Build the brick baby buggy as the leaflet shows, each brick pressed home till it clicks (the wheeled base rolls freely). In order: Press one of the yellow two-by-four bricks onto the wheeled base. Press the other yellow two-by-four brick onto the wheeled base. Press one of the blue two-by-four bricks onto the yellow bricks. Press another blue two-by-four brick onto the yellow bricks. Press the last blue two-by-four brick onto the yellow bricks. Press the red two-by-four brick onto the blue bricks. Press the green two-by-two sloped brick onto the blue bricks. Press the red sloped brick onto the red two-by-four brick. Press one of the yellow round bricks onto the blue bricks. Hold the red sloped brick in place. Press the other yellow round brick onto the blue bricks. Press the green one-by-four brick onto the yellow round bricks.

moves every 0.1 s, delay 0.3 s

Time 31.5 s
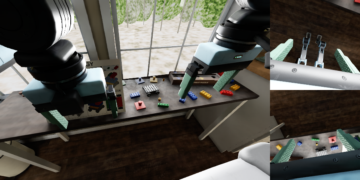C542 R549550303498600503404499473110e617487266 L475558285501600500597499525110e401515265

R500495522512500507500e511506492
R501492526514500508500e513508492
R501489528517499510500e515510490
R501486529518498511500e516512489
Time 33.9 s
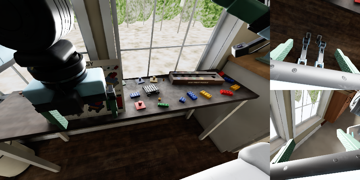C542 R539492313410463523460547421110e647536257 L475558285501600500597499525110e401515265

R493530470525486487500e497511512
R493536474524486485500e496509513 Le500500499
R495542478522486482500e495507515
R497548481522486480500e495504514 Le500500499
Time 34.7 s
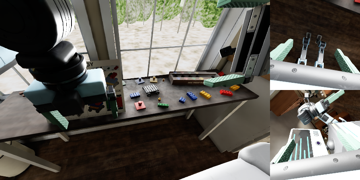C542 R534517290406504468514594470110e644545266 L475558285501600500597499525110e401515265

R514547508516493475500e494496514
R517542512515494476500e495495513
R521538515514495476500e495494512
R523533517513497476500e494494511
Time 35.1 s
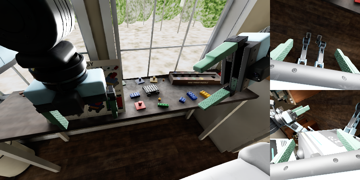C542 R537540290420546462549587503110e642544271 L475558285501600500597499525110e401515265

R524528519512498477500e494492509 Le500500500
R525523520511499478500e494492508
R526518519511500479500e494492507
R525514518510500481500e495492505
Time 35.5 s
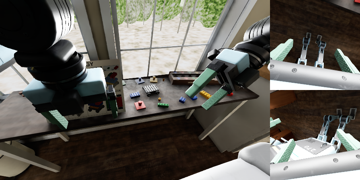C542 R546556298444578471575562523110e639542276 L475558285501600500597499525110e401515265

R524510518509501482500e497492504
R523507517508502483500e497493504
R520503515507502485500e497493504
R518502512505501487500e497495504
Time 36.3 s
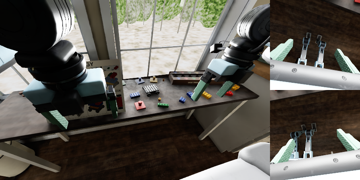C542 R566564313491599495595510530110e636536281 L475558285501600500597499525110e401515265

R504500502
hold
hold
R500500500
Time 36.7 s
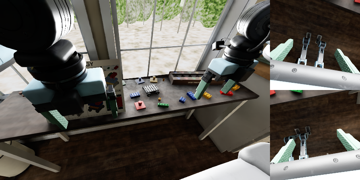C542 R570564315500600500596500528110e635534281 L475558285501600500597499525110e401515265

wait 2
B500499501
B500496502
B501492504
B501489505
B501485507
B501482508
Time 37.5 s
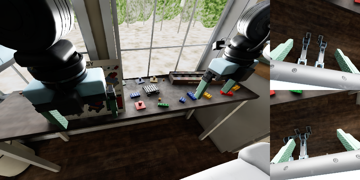C542 R570564316500600500596500528110e635534281 L475558285501600500597499525110e401515265

B501480510
B502477511
B502475513
B502472514
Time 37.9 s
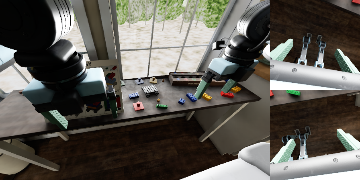C542 R570564316500600500596500528110e635534281 L475558285501600500597499525110e401515265

B502470515
B503468515
B503466516
B503464518
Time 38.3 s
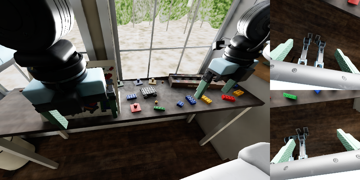C542 R570564316500600500596500528110e635534281 L475558285501600500597499525110e401515265

B503463519
B503462518
B503461518
B503461519
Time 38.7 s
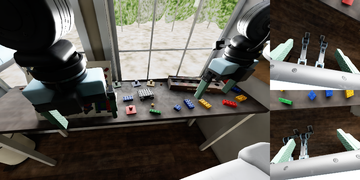C542 R570564316500600500596500528110e635534281 L475558285501600500597499525110e401515265

B504461520
B504461519
B503461519
B503462519
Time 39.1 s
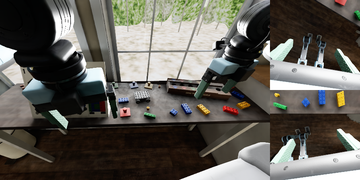C542 R570564316500600500596500528110e635534281 L475558285501600500597499525110e401515265

B503463518
B503465517
B503466516
B503467516
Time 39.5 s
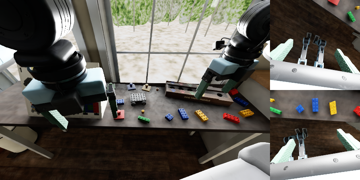C542 R570564316500600500596500528110e635534281 L475558285501600500597499525110e401515265

B502469515
B502472514
B502475513
B502477512
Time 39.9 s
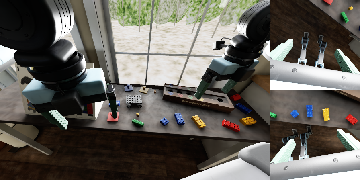C542 R570564316500600500596500528110e635534281 L475558285501600500597499525110e401515265

B501480510
B501482508
B501485507
B501489506
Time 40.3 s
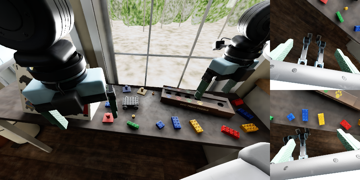C542 R570564316500600500596500528110e635534281 L475558285501600500597499525110e401515265

B501492504
B500495502
hold
hold
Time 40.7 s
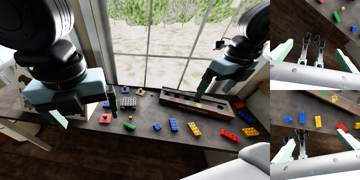C542 R570564316500600500596500528110e635534281 L475558285501600500597499525110e400515265

hold
hold
hold
hold
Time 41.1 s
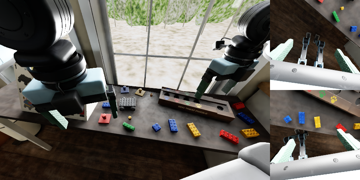C542 R570564316500600500596500528110e635534281 L475558285501600500597499525110e401515265

hold
R509506504500500500472 L498497509500496500500
R520513508 L495493519500490500500
R533521512500502500500 L495491525500483500500
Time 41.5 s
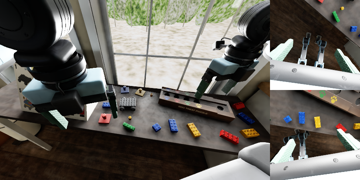C542 R570564316500600500596500528110e635534281 L475558285501600500597499525110e401515265

R543527515500503500500 L495491526500476500500
R549531513500503500500 L495491525500473500500
R551533510500503500500 L494490524501472500500
R551533505500504499500 L494491524501473500500
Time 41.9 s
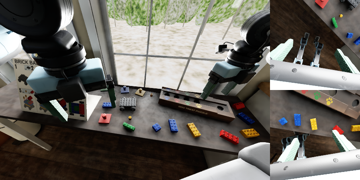C542 R578569319500600500596500527082e639538276 L473556292501600500592499539110e402514265

R552534499501504499500 L494491525500473501500e509490500
R551534494501503500500 L495491525500473501500e510491501
R550533489500503500500 L495491524501473500500e510491501
R549533483500504499500e507508463 L494491525501473500500
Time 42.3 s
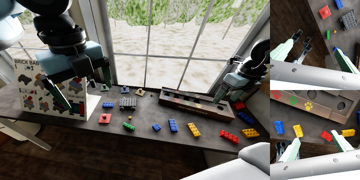C542 R599583324500600499597501522082e645544264 L470552303501600500569499573110e404512265

R547532478500504499500e506510462 L494491525500473500500e507498501
R544531474500503500500 L494491524500473500500e513494504
R540528474501502500500 L494491525501473500500
R531522478 L494492525501473501500
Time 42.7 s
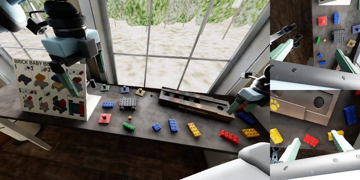C542 R621597320500600500599500517082e650547248 L468547313500600500534500594110e409507266

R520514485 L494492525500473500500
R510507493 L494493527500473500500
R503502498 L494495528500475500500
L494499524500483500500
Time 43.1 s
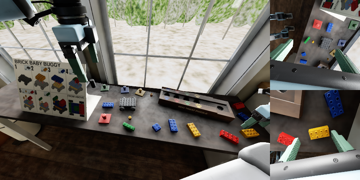C542 R638610310500600500599500514082e651550234 L465544324500600500493500600110e415506268

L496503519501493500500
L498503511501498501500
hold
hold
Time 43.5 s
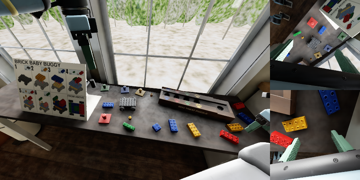C542 R641612308500600500599500514082e651550231 L462542335500600499459501591110e423507272

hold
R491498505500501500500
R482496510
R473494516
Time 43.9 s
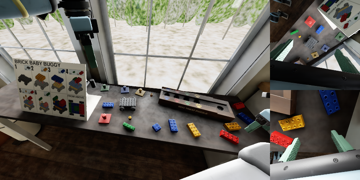C542 R641611308500600500599500514082e651550231 L462543338500600500457500590110e426508273

R467495518
R472500515499501500500
R483505509
R492505504
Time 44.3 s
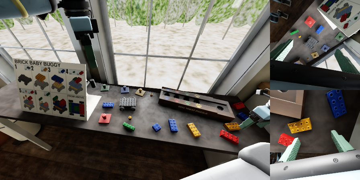C542 R634610312500600500599500513082e651549236 L462543338500600500457500590110e426508273

hold
hold
R500500500
R500501500
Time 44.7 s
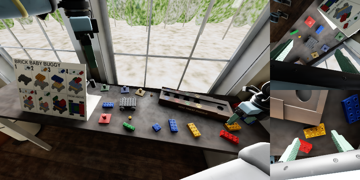C542 R625611316500600499599500512082e650548243 L462543338499600500457500590110e426508273

R500507500501500500500
R500514500e499503500
R501519500e500504501 Le500498499
R501521501
R500517501501500500500
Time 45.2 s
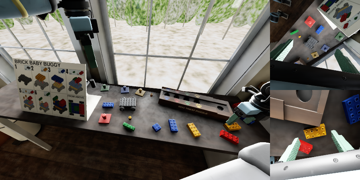C542 R625612316500600500599500512082e650548243 L462543338500600500457500590110e426508273

R500513499500500500460
R500506500500500500460
R500503500500500500460
R500501500501500500460
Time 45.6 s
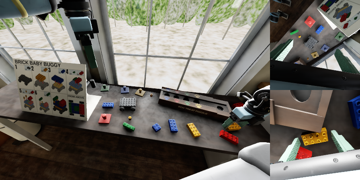C542 R625621317500600500599500512082e650549245 L462543338499600500457500590110e426507273

R500501500500500500490
R500501500500500500490 L500500500
R500501500500500500490
hold
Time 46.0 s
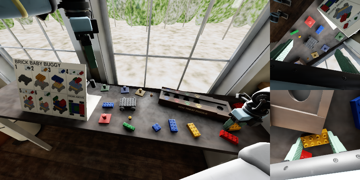C542 R625622317500600501599500512062e650549245 L462543338500600500457500590110e426507273

hold
R499489500
R495478500500499500500
R476476500500496500500
R455480500500493500500
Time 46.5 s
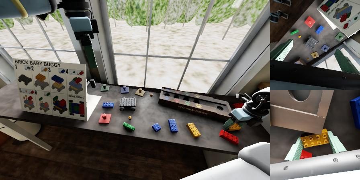C542 R625622317500600501599500512062e650549245 L462543338500600500457500590110e426507273

R442486500500487500500
R438492500499482500500
R437497500499479501500
R437497501500479501500
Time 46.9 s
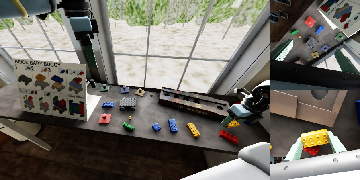C542 R615613316500600501598500518062e650548247 L462543338499600500457500590110e426507273

R437497502500479501500
R438497504500479500500e476494553
R437497508500478500500e469490556
R438496513500478500500
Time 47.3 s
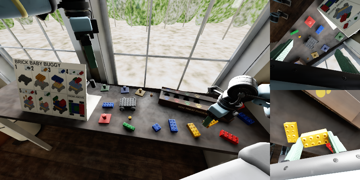C542 R588611316500600501589500546062e645547264 L462543338499600500457500590110e426507273

R440497515500479501500
R441498518500479501500
R442498522500479501500
R443497526500478500500
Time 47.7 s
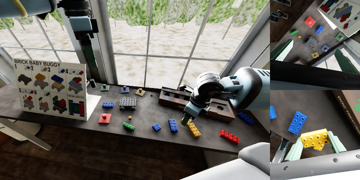C542 R561609318500600500570499572062e631543287 L462543338499600500457500590110e426507273

R444497529500478500500e445494532
R446497531500479501500
R447497534501479501500
R447498534501479500500
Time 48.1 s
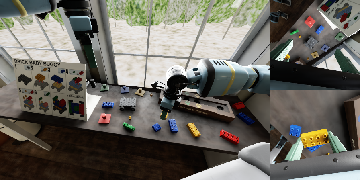C542 R536608327500600500543500590062e610542306 L462542338499600500457500590110e426507273

R449499533501482500500
R453502530501487501500
R466506523501493501500
R480509515
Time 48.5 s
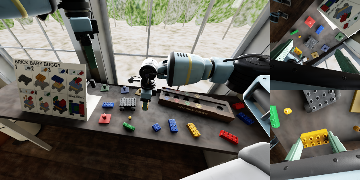C542 R512607340500600500513500599062e585542316 L462543338499600500457500590110e426507273

R491507507
R498502502500500500500
hold
hold
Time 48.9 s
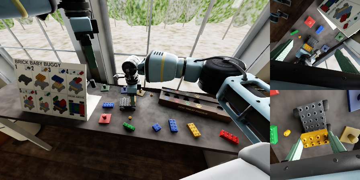C542 R496609350500600500500500600062e566545317 L462543338500600500457500590110e426507273

R498503501
R495505501500499500500
R494505500
R496505500
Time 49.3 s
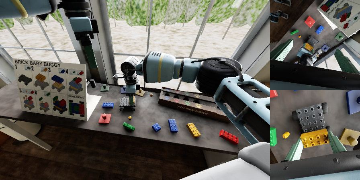C542 R495610350500600500499500600062e565546317 L462543338500600500457500590110e426507273

R499505500
R500505500
R500506500
R500508501
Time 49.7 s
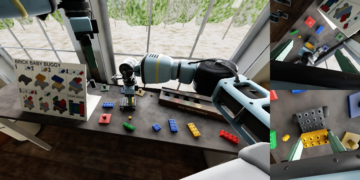C542 R493612350500600500499500600062e563547317 L462543338500600500457500590110e426507273

R501514501
R502520500
R502522500
hold
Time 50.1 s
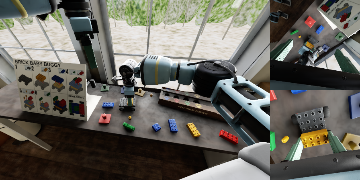C542 R493613351499600500499500600062e562548318 L462543338500600500457500590110e426507273

hold
hold
hold
R504511500
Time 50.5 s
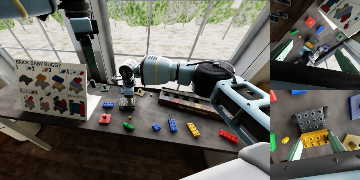C542 R492613351498600501499499600062e562548318 L462543338499600500457499590110e425508274

R504502500
R502499500
R500497501
R499496500
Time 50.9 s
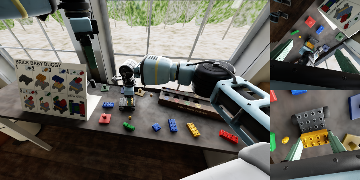C542 R492613351498600501499499600062e563548318 L462543338500600500457500590110e426508273

hold
hold
hold
R500501500500500501500
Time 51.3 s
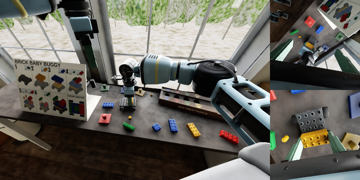C542 R493612350500600500499500600062e563547317 L462543338500600500457500590110e426507273

hold
R501502500
R500504501
R500506500
R500508500
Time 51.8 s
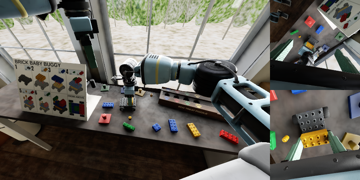C542 R493612350499600500499500600062e563548317 L462543338500600500457500590110e426507273

R501514500
R501521500499500500500
R502522500
hold
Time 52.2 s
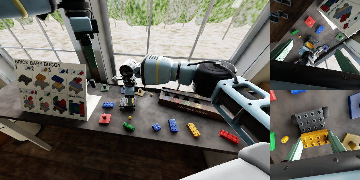C542 R493613351498600500499500600062e563548318 L462543338500600500457500590110e426507273

hold
hold
R503512500
R502503500
